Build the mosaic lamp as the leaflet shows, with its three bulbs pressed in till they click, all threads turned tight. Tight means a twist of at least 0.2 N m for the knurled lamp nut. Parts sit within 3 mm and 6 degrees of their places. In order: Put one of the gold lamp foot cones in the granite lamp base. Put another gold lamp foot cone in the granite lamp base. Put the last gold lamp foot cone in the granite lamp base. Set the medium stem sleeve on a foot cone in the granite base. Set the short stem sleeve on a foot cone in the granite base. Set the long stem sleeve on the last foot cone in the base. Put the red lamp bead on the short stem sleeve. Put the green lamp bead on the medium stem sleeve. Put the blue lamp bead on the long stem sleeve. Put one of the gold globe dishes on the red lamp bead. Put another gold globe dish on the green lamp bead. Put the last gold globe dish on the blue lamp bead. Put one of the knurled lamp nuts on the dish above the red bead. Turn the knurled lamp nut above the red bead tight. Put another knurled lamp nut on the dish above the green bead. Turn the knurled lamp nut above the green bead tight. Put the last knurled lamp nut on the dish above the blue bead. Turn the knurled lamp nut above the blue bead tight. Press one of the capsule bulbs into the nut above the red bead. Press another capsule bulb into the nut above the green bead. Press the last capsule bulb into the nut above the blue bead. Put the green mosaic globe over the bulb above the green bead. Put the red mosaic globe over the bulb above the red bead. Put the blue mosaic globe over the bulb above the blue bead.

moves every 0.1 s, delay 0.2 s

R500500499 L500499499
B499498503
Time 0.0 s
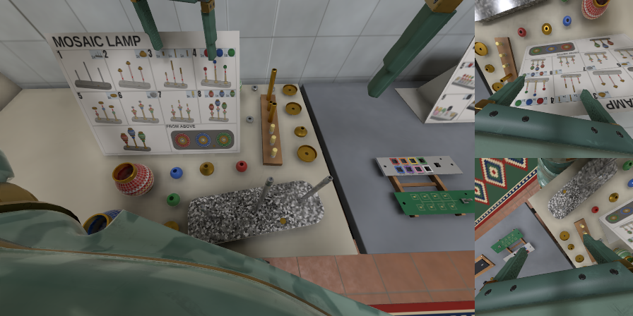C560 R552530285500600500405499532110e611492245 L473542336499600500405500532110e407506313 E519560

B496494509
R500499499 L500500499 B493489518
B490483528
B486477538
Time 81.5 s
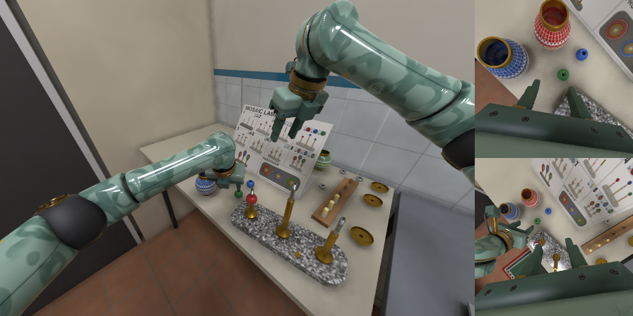C532 R533540349490594532596500530045e594524300 L496598359506590543599500485053e435559292 E492532

R532458520509510501500 L510505508505497499500
R533458521510509501500
R533460521511507501500
R532464520510505501500
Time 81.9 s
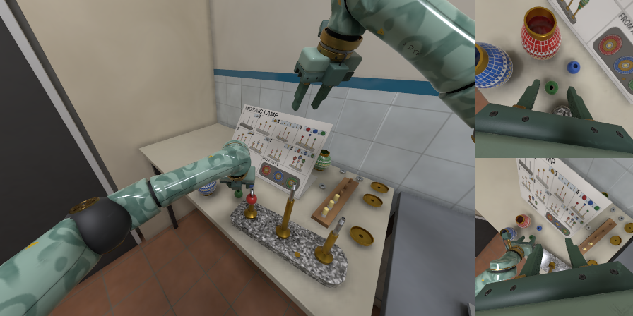C532 R547522358493589545599500515045e595517296 L501601363504587549600500491053e441560292 E492532

R527471517509503500500
R520480513507502500500
R511489507
hold
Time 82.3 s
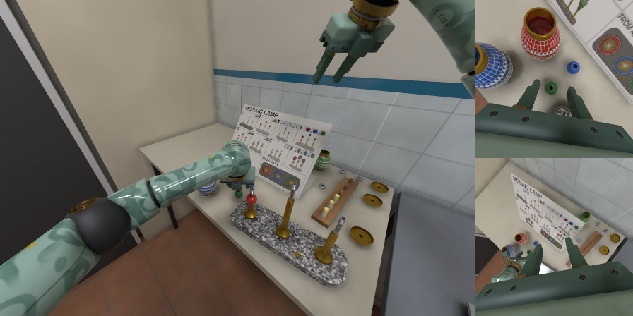C532 R559510366494583555600501510045e595515296 L501601363505587550600500491053e441560292 E492532

hold
hold
hold
hold
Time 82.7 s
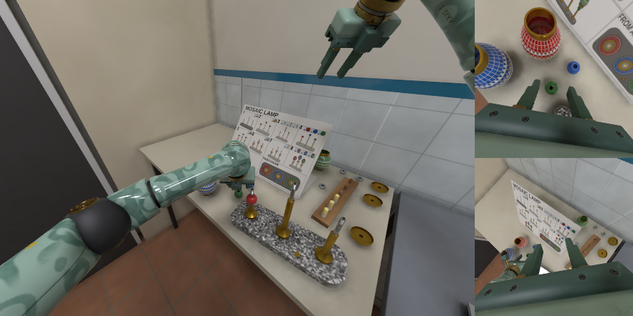C532 R560509366495582556600500509045e595515296 L501601363505587550600500491053e441561292 E492532

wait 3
L499508501
L499516501
L500520500
L501520500
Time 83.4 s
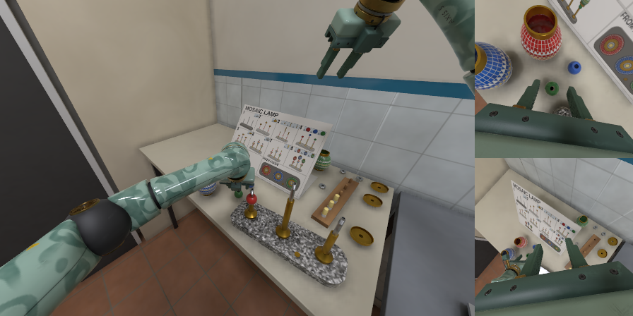C532 R560509366495582556600500509045e595515296 L501604364505587550600500491053e441562292 E492532

L500518500
L500515499
L500508499
hold
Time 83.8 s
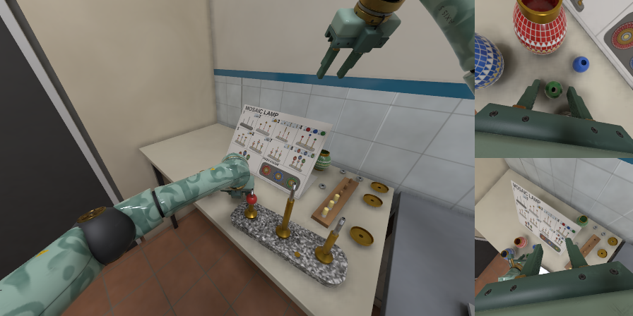C532 R560509366495582556600500509045e595515296 L501612364505587550600500491053e442566291 E492532

hold
L500499499500500500460
L500499499500500500460
L500499499500500500464
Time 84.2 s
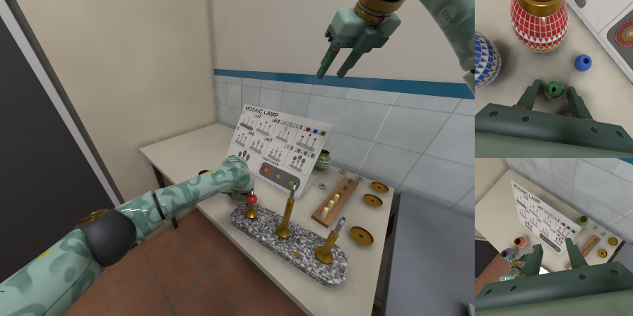C532 R560509366495582556600500509045e595515296 L501613364505587550600500491036e442566291 E492532

hold
L500498500
L500489499
L501478498501502500500
L504466496500506500500
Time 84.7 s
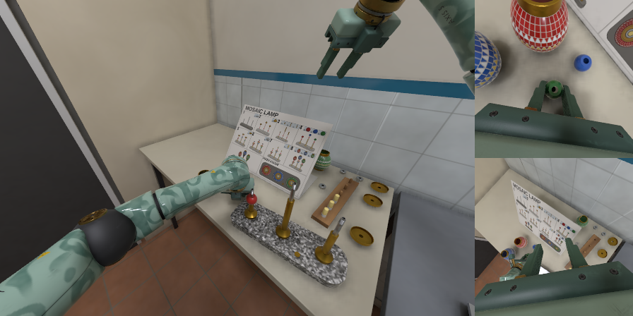C532 R560509366495582556600500509045e595515295 L501611364505587550600500491031e442566291 E492532

L507458494500509500500
L512453489500513500500
L516452485500515500500
L519452480500517500500
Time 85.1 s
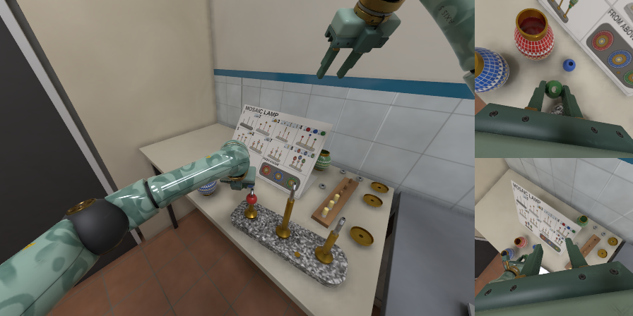C532 R560509366495582556600500509045e595515296 L504595361511586549598500478031e439559293 E492532

L521453477500519500500
L522455474500520500500
L523457472500520500500
L525459469500521500500
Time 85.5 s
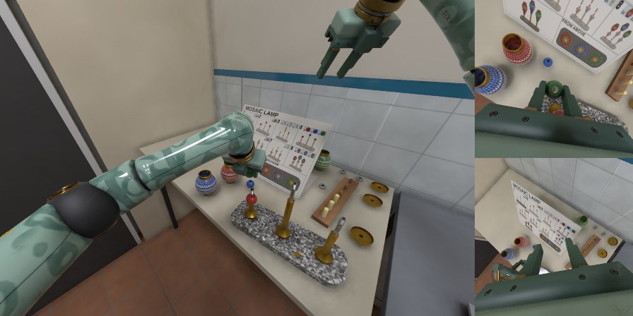C532 R560509366495582556600500509045e595515296 L512575352523586545588500453031e439550294 E492532

L526461466499522500500
L526465462499523500500
L527469460500523499500
L528476457500523499500
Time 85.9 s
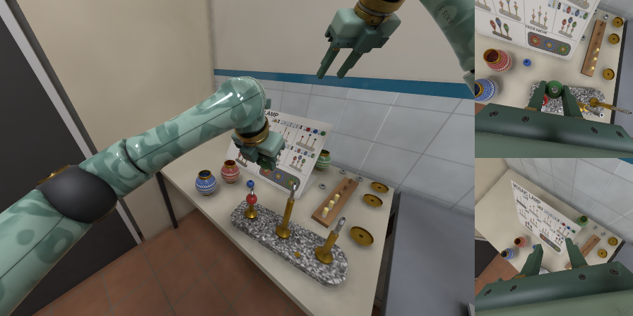C532 R560509366495582556600500509045e595515296 L523559337536587535569500427031e442542294 E492532

L528483454500523500500
L529495452500522500500
L529506454499520500500
L529518460499516499500
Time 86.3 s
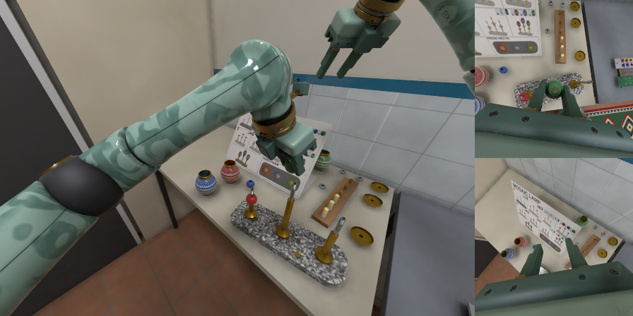C532 R560509366495582556600500509045e595515296 L535553318545587521541501409031e447540294 E492532

L527525467500511499500
L522524475500508500500
L516518483500505500500
L508510492
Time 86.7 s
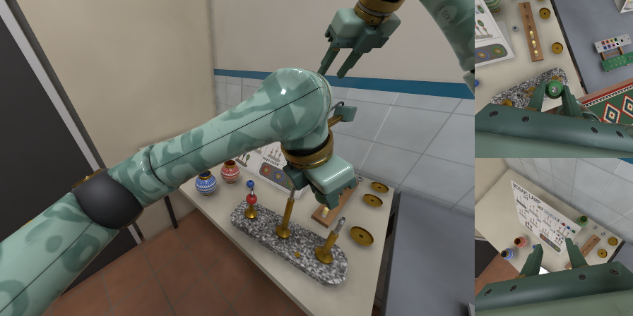C532 R560509366495582556600500509045e595515296 L546562304548587512524500403031e454547293 E492532

L502503497
hold
hold
L511501501
L522504503
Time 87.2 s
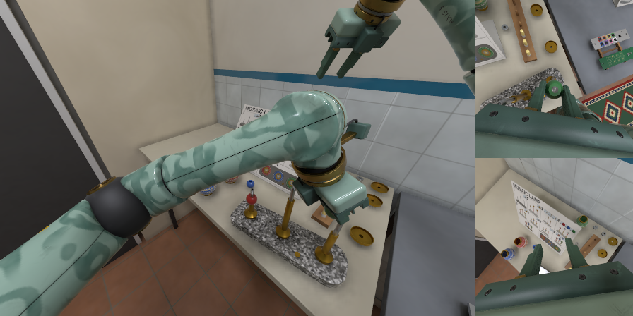C532 R560509366495582556600500509045e595515296 L548565302549587511522500402031e455549292 E492532

L521507502
L513509502
L505511501
L501512500
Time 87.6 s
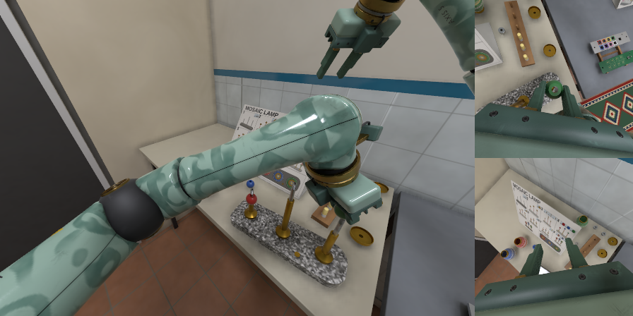C532 R560509366495582556600500509045e595515296 L555567303548587511522500402031e462549291 E492532

L500507499
L500502499
hold
hold
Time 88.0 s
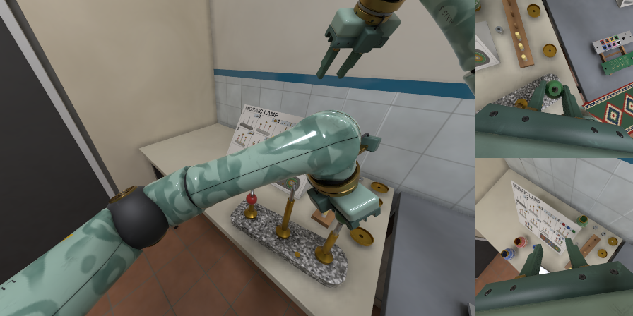C532 R560509366495582556600500509045e595515296 L556571304549587511522500402031e462552291 E492532

L500509500
L500519500
L500523500
L500521499
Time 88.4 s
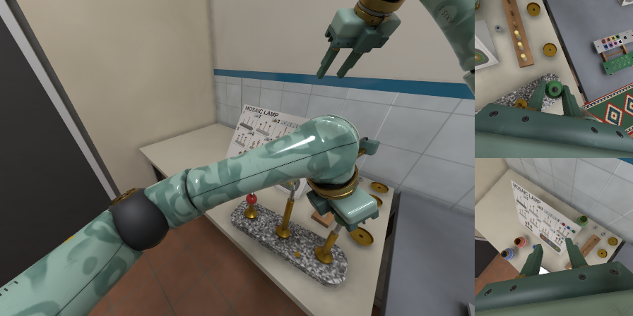C532 R560509366495582556600500509045e595515296 L556575304549587511522500402031e462555290 E492532

L500517499
L500512500
L499506500
hold
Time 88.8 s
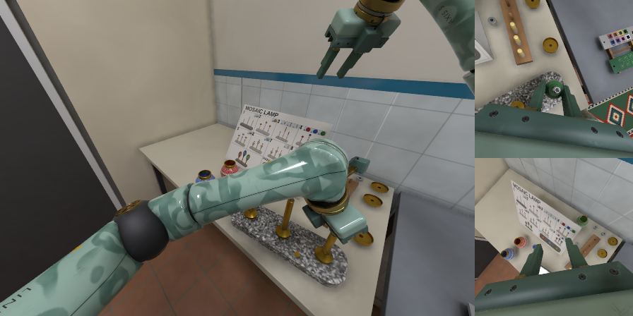C532 R560509366495582556600500509045e595515296 L556583304549587511522500402031e461560290 E492532

hold
hold
L500502499500500501514
hold
hold
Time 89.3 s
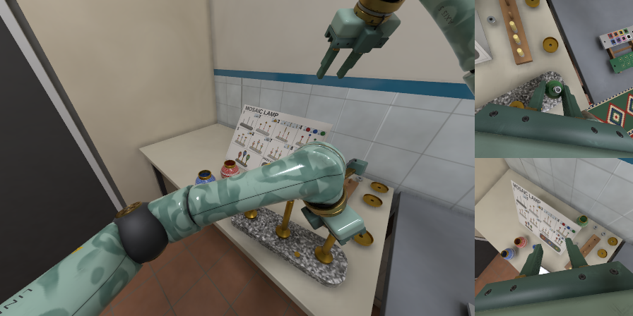C532 R560509366495582556600500509045e595515296 L556583304549586511522500402039e461560290 E492532

hold
hold
L500499500
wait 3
R492508504505498500510e502515506 L494489498
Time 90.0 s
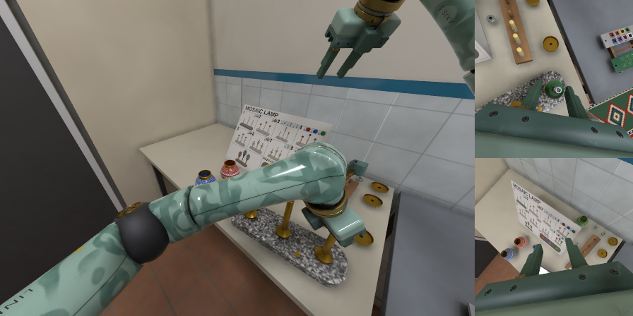C532 R560509366495582556600500509045e595515296 L556583304549587511522500402045e461560290 E492532

R483518509510496501500 L488479497
R476528513513496502500 L483474496
R472534514514496502500 L480476497499498500500
R470539513515496502500 L469484498500495499500
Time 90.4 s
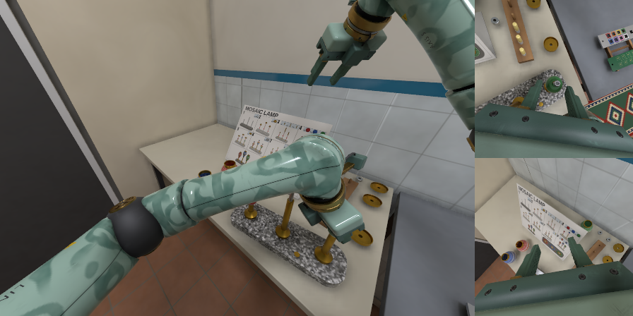C532 R554517370491575565599500513055e597526298 L551577303549587511522500402045e457556291 E492532

R470541512515495502500 L457493499500493499500
R470543511513494503500 L449498500500492499500
R471543509511494503500 L446499501500492500500
R473544507510494502500 L445500502500493500500e450504497
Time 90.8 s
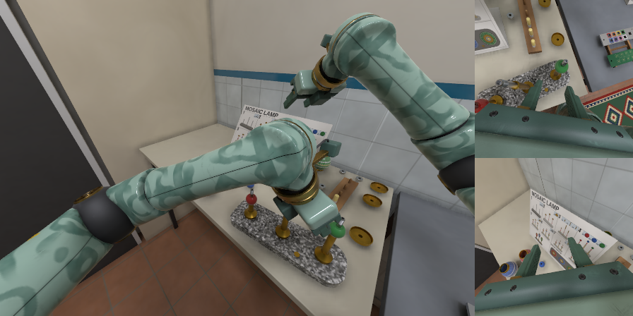C532 R541534376484560579598500520055e599544300 L535572303549586516531500405045e441555293 E492532

R473545506509493502500 L445500504500493500500e450504493
R475547505506492502500 L445500505499493501500e451502489
R476547502504491502500 L445499506499493501500
R477549499502490501500 L445500507499493501500
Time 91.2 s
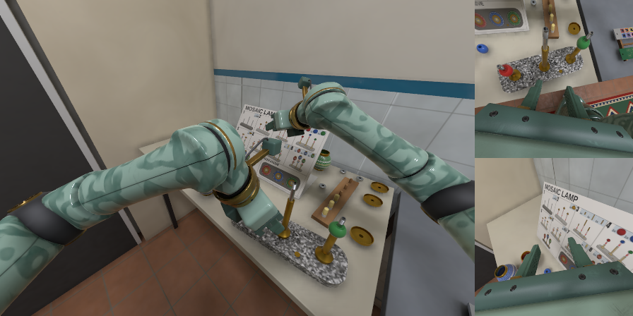C532 R530553379475549583596500529055e599559298 L512572304548585522541500409045e420556290 E492532

R478551498500488500500 L444500509499493501500
R480552497496486498500 L445501510499494502500
R482553495492485496500 L446501511499494502500
R483552495489484493500 L448502511499495502500
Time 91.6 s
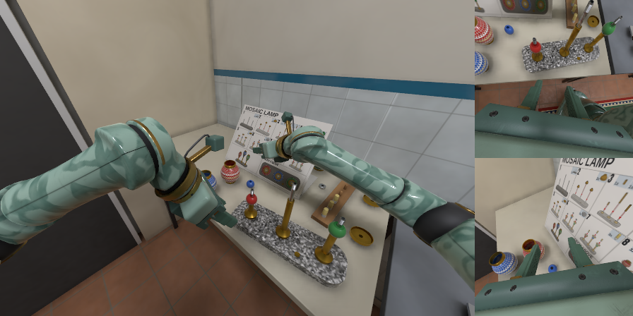C532 R521576379461550577589500545055e598569296 L488572308545586526550500413045e400556282 E492532

R484549497487484491500 L450503511499495502500
R487539499488486492500 L459503510500496502500
R491528499491489493500 L471502507500497501500
R496514499495494496500 L485501503
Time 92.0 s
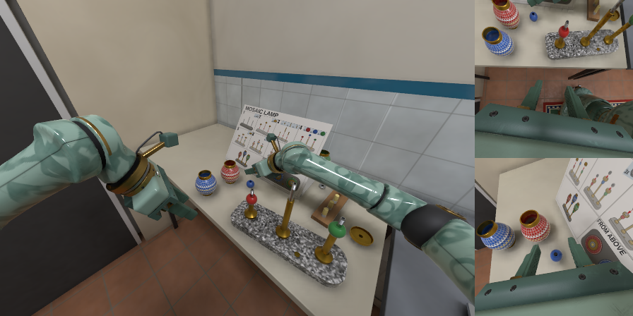C532 R514596378452566558577500564055e593570298 L468573313541587528556500417045e386557271 E492532

R499504499498498498500
hold
R500499500
R500500500
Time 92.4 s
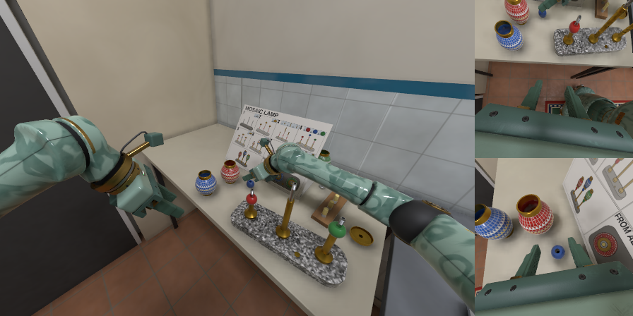C532 R512600378452571552573500568055e591570299 L464573314541587528557500418045e384558269 E492532

R500507501
R500516502
R500521502
R500521501
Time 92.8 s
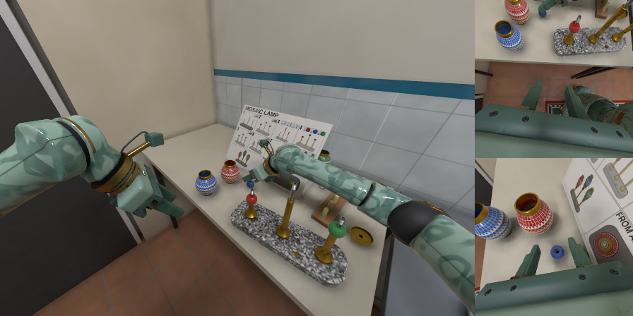C532 R512603379452571552573500568055e590571299 L464573314541587528557500418045e384558269 E492532

R500518499
R500515499
R501509499
hold
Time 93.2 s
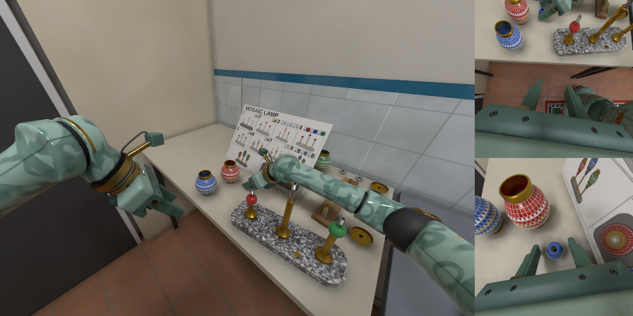C532 R512611379452571552573500568055e589575298 L465573314541587528557500418045e384558269 E492532

hold
hold
R500499500500500500460
R500499500500500500460
R500499499500500500460
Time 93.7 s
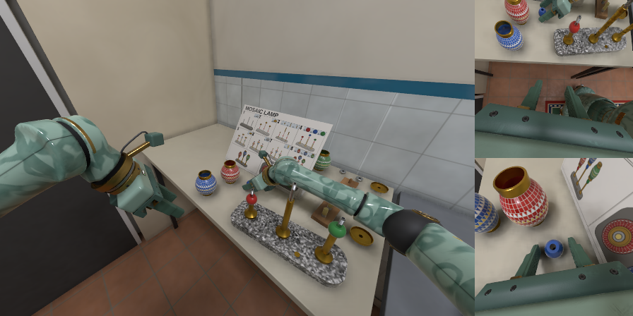C532 R512612379452571552573500568055e589575298 L465573314541587528557500418045e384558269 E492532

R500499499500500500470
hold
hold
R500494499
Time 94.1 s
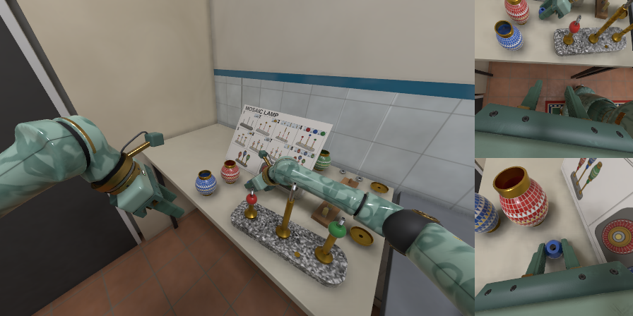C532 R512612379452571552573500568030e589575298 L465573314541587528557500418045e384558269 E492532

R501483498
R504471494500498500500
R509462486500496500500
R515457478500495500500
